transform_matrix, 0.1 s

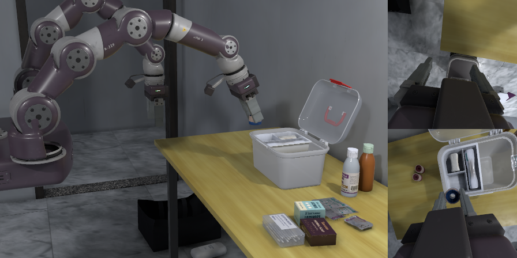R 667 -122 883, 43 -1 -90, -2 -100 0, 35. L 451 206 808, 0 0 -100, 0 -100 0, 94. Camera 62 -1403 1255, 30 91 -28, 95 -31 -1
right matrix: 0.902 -0.019 0.430 0.667 -0.017 -1.000 -0.009 -0.122 0.431 0.001 -0.903 0.883; gripper: 0.035
left matrix: 1.000 0.000 -0.001 0.451 0.000 -1.000 0.000 0.206 -0.001 0.000 -1.000 0.808; gripper: 0.094

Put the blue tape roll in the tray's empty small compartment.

right matrix: 0.896 -0.021 0.443 0.695 -0.018 -1.000 -0.011 -0.137 0.443 0.002 -0.897 0.876; gripper: 0.025
